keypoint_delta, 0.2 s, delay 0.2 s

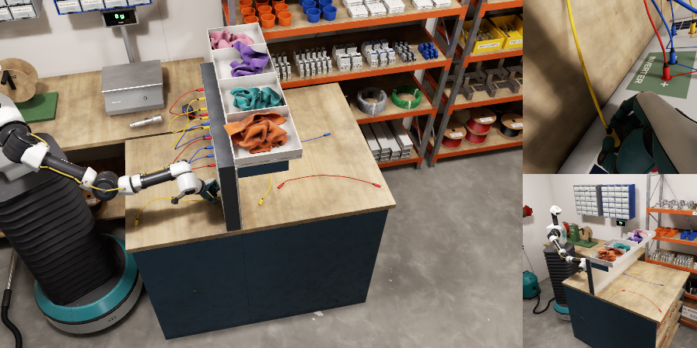R -232 1632 1361, 62 77 -12, -13 26 96, 0, tips 19 37 104, 19 57 108, 7 45 62, -10 44 55, -21 42 49. Base. Camera 1691, -2 73 68, 100 3 0

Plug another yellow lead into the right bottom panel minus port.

R515496502495502493494505502t502523485i505476482m500500500r500500500l499500502 B500500500
